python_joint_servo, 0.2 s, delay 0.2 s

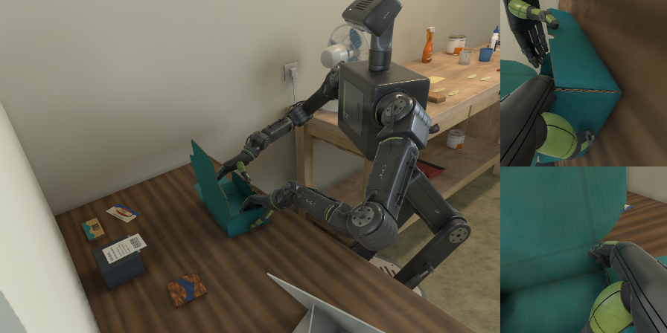R joints 27 43 -49 105 30 -30 78, 516 -86 71, 17 75 -64, 99 -13 12, 96, tips 15 -22 117, 21 117 118, 4 116 119, -13 117 115, -29 114 95. L joints 49 47 -83 115 14 -39 6, 468 91 24, 59 10 -80, -27 96 -8, 4, tips 14 -38 123, 21 -58 125, 4 -58 125, -12 -60 120, -28 -60 109. Torso joints 409. Base. Camera 520 1039 778, -6 -87 -49, -99 12 -10
right.servo_j([0.480, 0.751, -0.848, 1.838, 0.531, -0.515, 1.353])
right.gripper.move(0.096)
right.move_thumb(0.015, -0.022, 0.117)
right.move_index(0.021, 0.117, 0.118)
right.move_middle(0.004, 0.116, 0.119)
right.move_ring(-0.013, 0.117, 0.115)
right.move_little(-0.029, 0.114, 0.095)
left.servo_j([0.861, 0.820, -1.449, 2.000, 0.243, -0.678, 0.112])
left.gripper.move(0.004)
left.move_thumb(0.014, -0.038, 0.123)
left.move_index(0.021, -0.058, 0.125)
left.move_middle(0.004, -0.058, 0.125)
left.move_ring(-0.012, -0.060, 0.120)
left.move_little(-0.028, -0.060, 0.109)
torso.move(0.409)
base.move(0.000, 0.000, 0.000)

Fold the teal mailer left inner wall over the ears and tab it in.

right.servo_j([0.436, 0.768, -0.826, 1.885, 0.508, -0.527, 1.374])
right.move_thumb(0.016, -0.023, 0.117)
right.move_middle(-0.011, 0.125, 0.114)
right.move_ring(-0.001, 0.102, 0.119)
left.servo_j([0.901, 0.861, -1.501, 1.981, 0.295, -0.565, 0.031])
left.gripper.move(0.000)
left.move_thumb(0.017, -0.054, 0.117)
left.move_index(0.020, -0.050, 0.122)
left.move_middle(0.004, -0.054, 0.123)
left.move_ring(-0.012, -0.059, 0.120)
